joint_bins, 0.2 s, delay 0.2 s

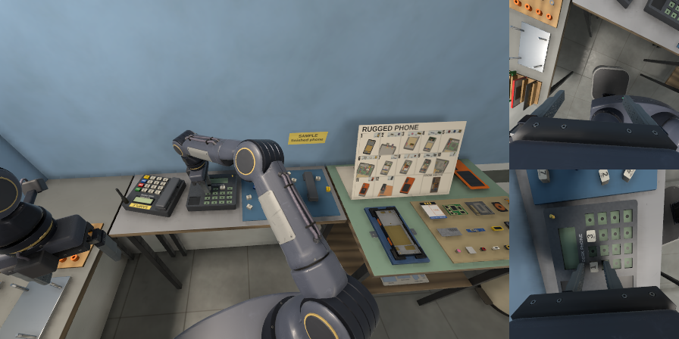R joints -15 70 9 48 -34 78 140, 613 -39 54, -5 -13 -99, -95 31 0, 35. L joints -31 -10 -13 112 -21 85 21, 300 232 289, 0 0 -100, 0 -100 0, 110. Torso joints 538. Base. Camera 48 -27 703, 65 -25 -72, -35 -93 0

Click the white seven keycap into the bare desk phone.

140 116 127 141 130 119 120 81 128 128 128 128 128 128 128 255 128 128 128 128
